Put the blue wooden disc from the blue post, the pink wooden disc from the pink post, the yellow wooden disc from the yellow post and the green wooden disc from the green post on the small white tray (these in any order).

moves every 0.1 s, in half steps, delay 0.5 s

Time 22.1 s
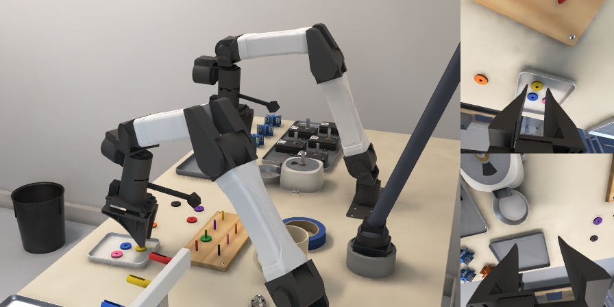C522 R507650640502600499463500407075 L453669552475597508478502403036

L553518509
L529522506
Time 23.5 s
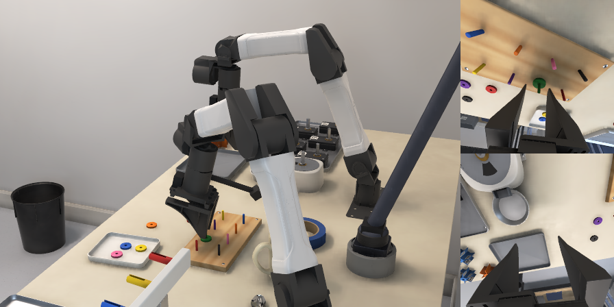C522 R507650640502600499463500407075 L485669559475596510478504403040

hold
hold
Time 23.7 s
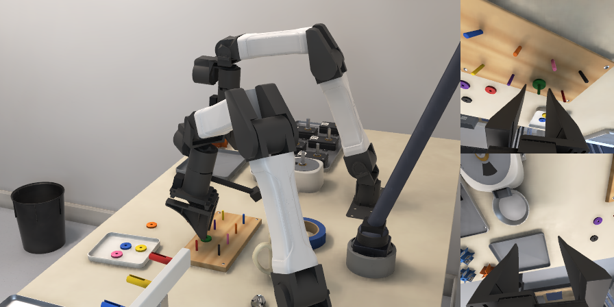C522 R507650640502600499463500407075 L485671559475596510478504403040

hold
L500512500
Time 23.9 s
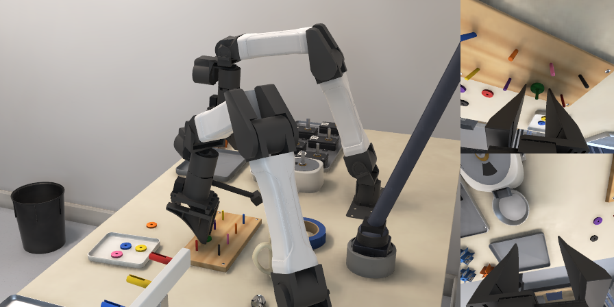C522 R507650640502600499463500407075 L486672559475596510478504403040

L500500500498500500495
L498484498
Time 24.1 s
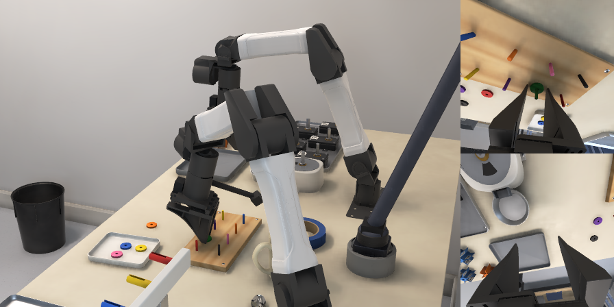C522 R507650640502600499463500407075 L485672558475596510478504403025

L498462498
L500448500
L493442495
L487448494
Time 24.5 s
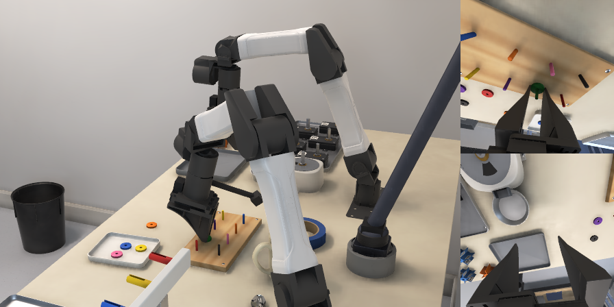C522 R507650640502600499463500407075 L485672559475596510478504403024

L466462485
L443474476
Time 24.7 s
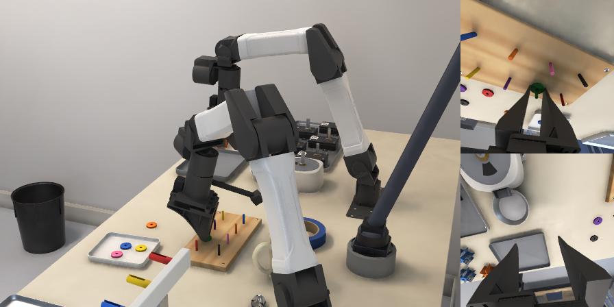C522 R507650640502600499463500407075 L485671558475596510478504403024

L422484467
L410492466502500502500
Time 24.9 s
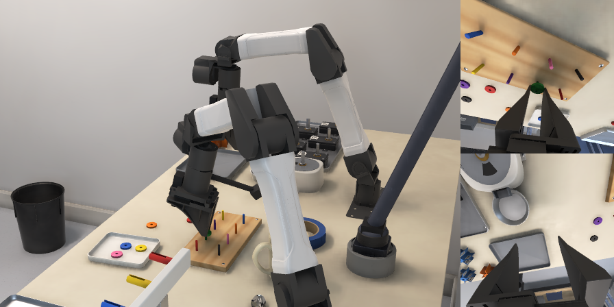C522 R507650640502600499463500407075 L485667558476597509478503403024

L402500461
L403502459498500500500
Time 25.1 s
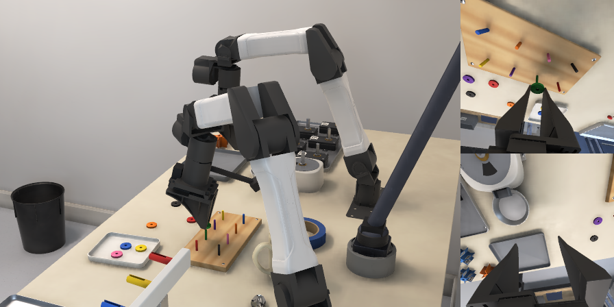C522 R507650640502600499463500407075 L484663558476597508478503403024

L407506459498500500500
L414510462
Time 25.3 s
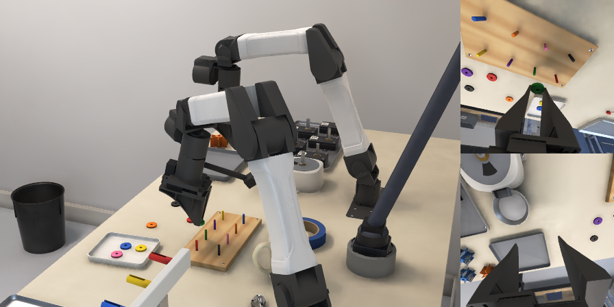C522 R507650640502600499463500407075 L480661556475597508478503403024

L432520469
L451530477
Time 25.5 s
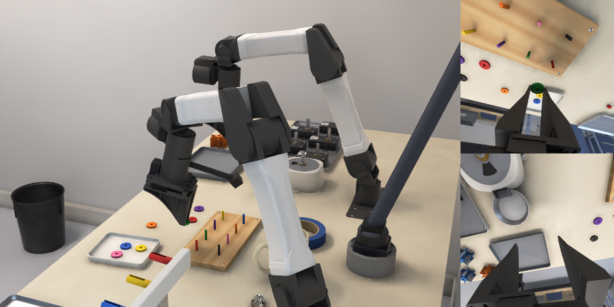C522 R507650640502600499463500407075 L471659553474596510478504403024

L472538484
L485542492500500500500
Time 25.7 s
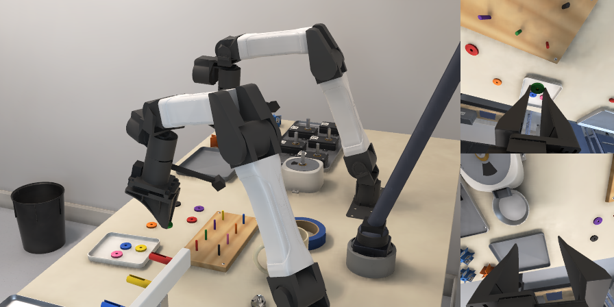C522 R507650640502600499463500407075 L462660549474596509478503403024

L494542497
L500538500
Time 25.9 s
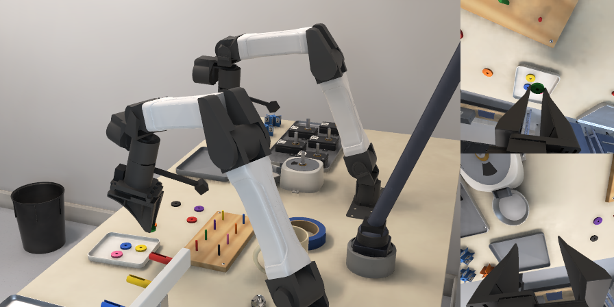C522 R507650640502600499463500407075 L453660546473596509478503403024

L502528500
hold
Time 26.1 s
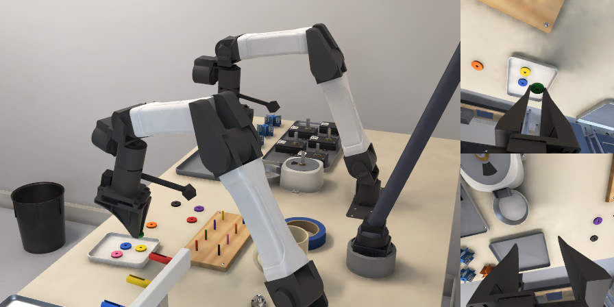C522 R507650640502600499463500407075 L448663544474596509478503403024

hold
hold
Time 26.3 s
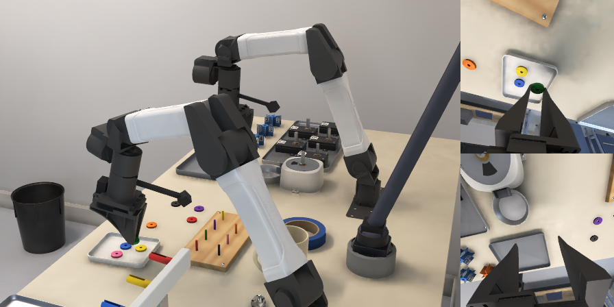C522 R507650640502600499463500407075 L446666543473596509478503403024

L500522498
L501534496
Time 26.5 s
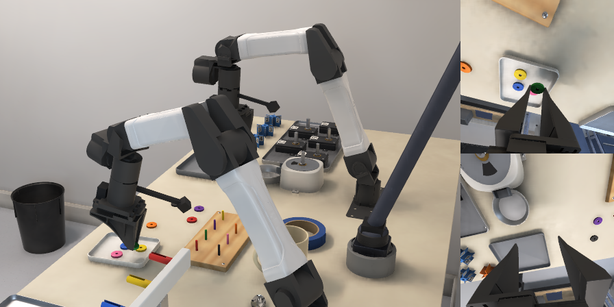C522 R507650640502600499463500407075 L446669543473596509478503403024

L503534496
L502524498500500500510
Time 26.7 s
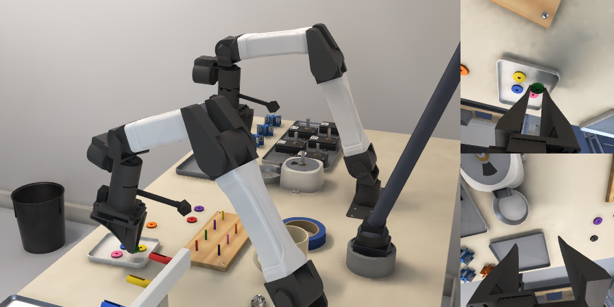C522 R507650640502600499463500407075 L446671543473596509478503403024

L500512500500500500508
hold
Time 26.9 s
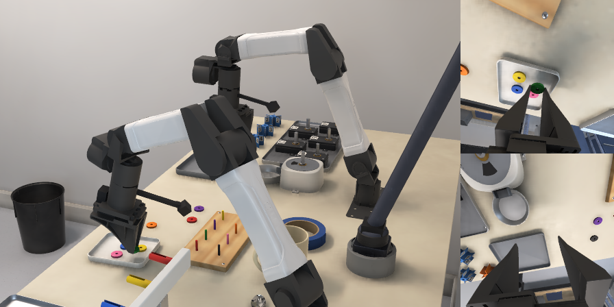C522 R507650640502600499463500407075 L446671543473596509478503403024

L501510496
hold
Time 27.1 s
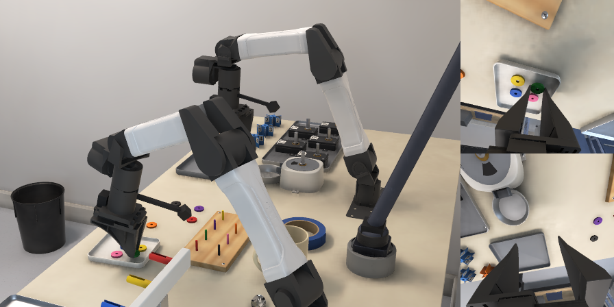C522 R507650640502600499463500407075 L446674543473596509478503403024

hold
L502494498
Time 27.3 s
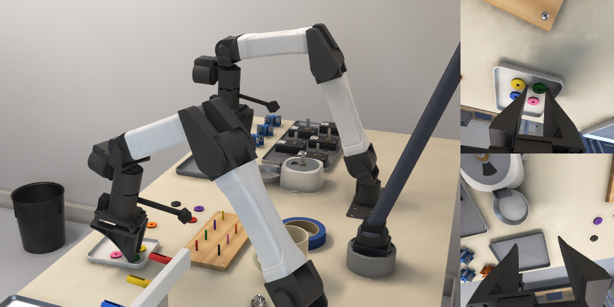C522 R507650640502600499463500407075 L446675543473596509478503403034

L503476496498500498512
L501444492
L505414493500500500534
L521392481
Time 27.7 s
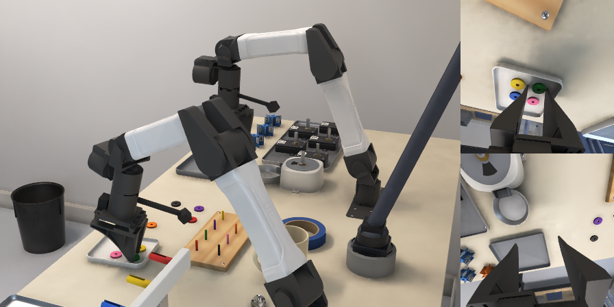C522 R507650640502600499463500407075 L446675543473596509478503403032

L539390467504500503510
L553408453
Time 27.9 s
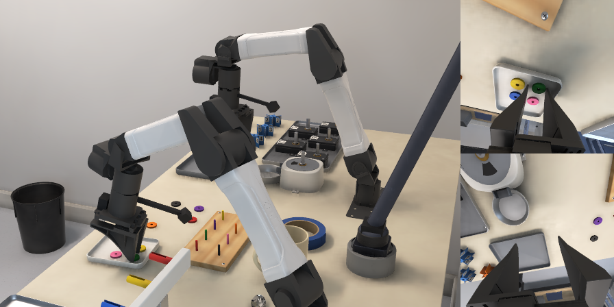C522 R507650640502600499463500407075 L446674543473596509478503403032

L555438451
L548470458
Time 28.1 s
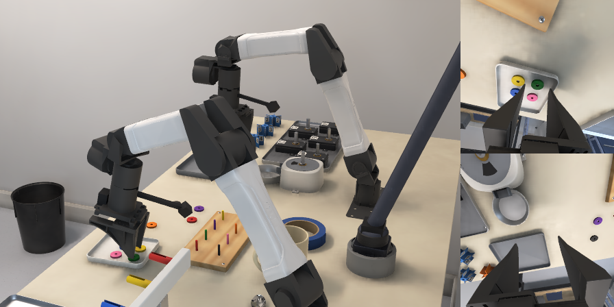C522 R507650640502600499463500407075 L447669542475596507478502402055

L532490474
L516498486
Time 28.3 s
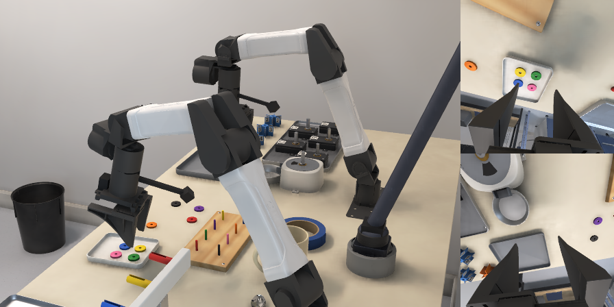C522 R507650640502600499463500407075 L449660540474596508478502402075

L503498492500500500500
hold
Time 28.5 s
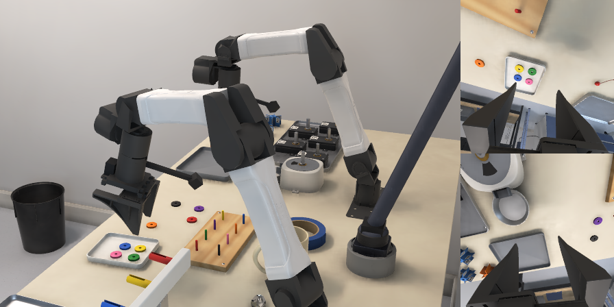C522 R507650640502600499463500407075 L454651536473596509478503403075

hold
hold
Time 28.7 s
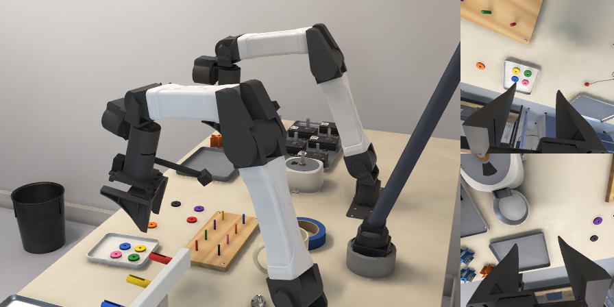C522 R507650640502600499463500407075 L458649532473596509478503403075

hold
hold
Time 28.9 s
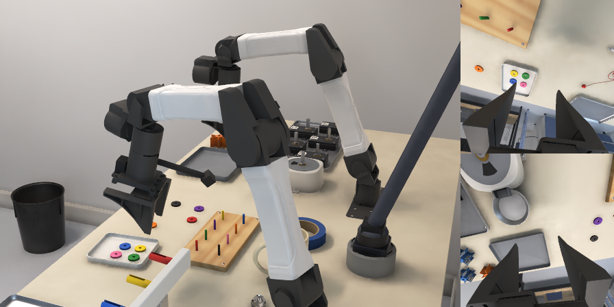C522 R507650640502600499463500407075 L459649531474596508478502402075

hold
hold
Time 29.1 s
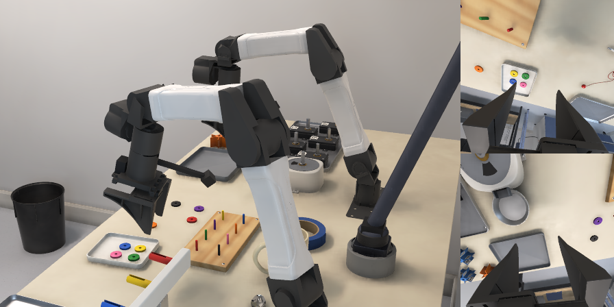C522 R507650640502600499463500407075 L459649531474596508478502402075

hold
hold
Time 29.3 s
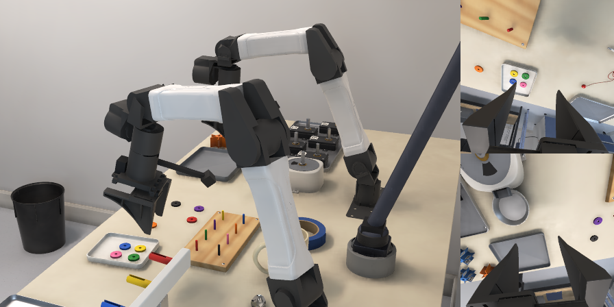C522 R507650640502600499463500407075 L459649531474596508478502402075

hold
hold
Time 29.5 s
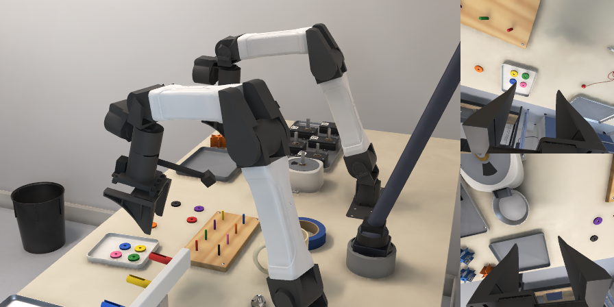C522 R507650640502600499463500407075 L459649531474596508478502402075

hold
hold
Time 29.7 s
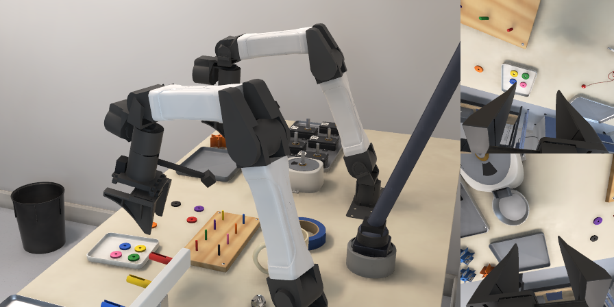C522 R507650640502600499463500407075 L459649531474596508478502402075

done
